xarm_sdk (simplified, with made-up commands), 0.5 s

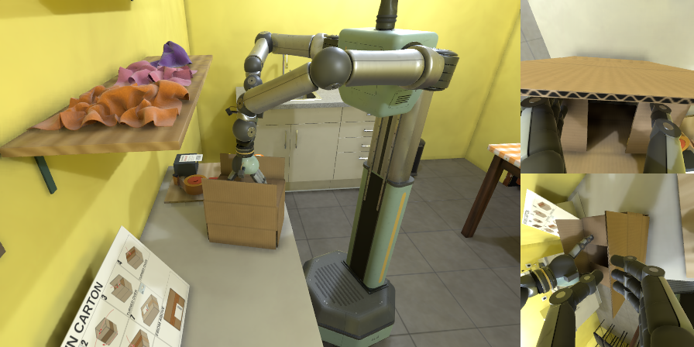R 531 -128 326, 38 51 -77, -41 -66 -63, 11, tips 0 -15 145, 23 14 147, 0 14 147, -23 15 147. L 590 40 208, 3 4 -100, 84 -54 0, 126, tips 0 76 145, 23 -74 147, 0 -74 147, -23 -70 148. Base. Camera 870 863 786, -33 -80 -50, -92 38 -1
right.set_servo_cartesian([530.8, -128.3, 325.9, -140.6, -2.1, -33.7])
right.set_gripper_position(75)
right.move_thumb(0.0, -15.1, 144.9)
right.move_index(23.0, 13.9, 146.9)
right.move_middle(0.0, 13.7, 146.6)
right.move_ring(-23.0, 14.6, 146.8)
left.set_servo_cartesian([589.9, 39.9, 207.9, 179.9, -2.7, 57.1])
left.set_gripper_position(850)
left.move_thumb(0.0, 75.6, 145.2)
left.move_index(23.0, -73.7, 146.6)
left.move_middle(0.0, -73.9, 147.1)
left.move_ring(-23.0, -70.2, 147.8)
base.move(0.0, 0.0, 0.0)

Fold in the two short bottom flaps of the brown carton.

right.set_servo_cartesian([519.5, -122.9, 280.6, -137.4, 0.3, -33.1])
right.set_gripper_position(80)
right.move_thumb(0.0, -15.4, 145.0)
right.move_index(23.0, 13.8, 146.9)
right.move_middle(0.0, 13.4, 146.9)
right.move_ring(-23.0, 14.7, 146.9)
left.set_servo_cartesian([590.0, 40.3, 202.6, 179.5, -3.0, 57.3])
left.move_thumb(0.0, 73.7, 145.5)
left.move_index(23.0, -73.3, 146.6)
left.move_middle(0.0, -73.8, 147.1)
left.move_ring(-23.0, -67.0, 149.1)
base.move(0.2, 0.2, 0.0)
